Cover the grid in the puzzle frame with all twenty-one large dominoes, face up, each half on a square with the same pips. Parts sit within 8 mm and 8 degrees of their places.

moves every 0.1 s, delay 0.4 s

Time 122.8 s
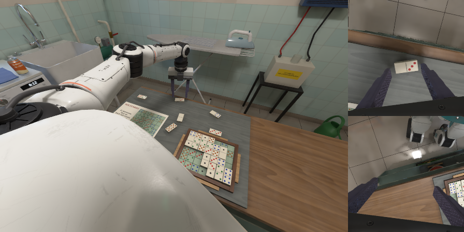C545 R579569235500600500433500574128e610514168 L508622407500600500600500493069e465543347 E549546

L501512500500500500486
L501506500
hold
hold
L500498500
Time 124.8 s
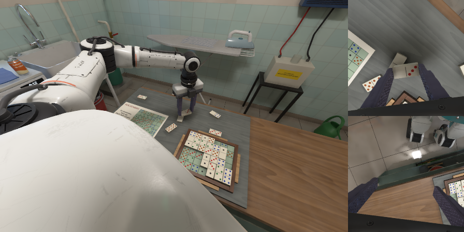C545 R579570235500600500433500574128e610514168 L515620366500600502590500543059e444539347 E549546

L510503442499479500500
L509503446499480500500e524501502
L508503451499482500500
L506502463499486500500
L504501476499491500500
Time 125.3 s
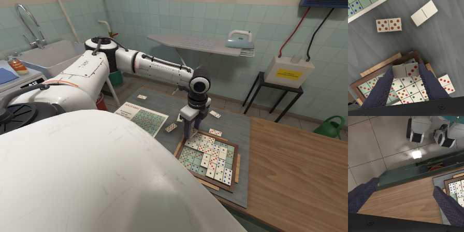C545 R579570235500600500433500574128e610514168 L521621334500600501566499575059e448540348 E549546

L501500488499495500500
hold
L500500500
hold
L500501500
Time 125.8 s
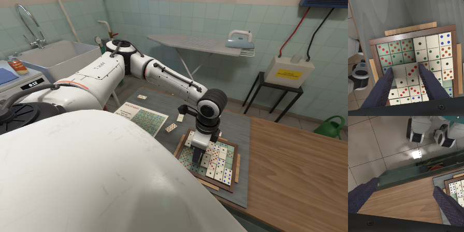C545 R579570235500600500433500574128e610514168 L525622311500600500541500591059e461541348 E549546

L500505500
L501510500
L502509501
L503506502501500499500
L502504501503500498500
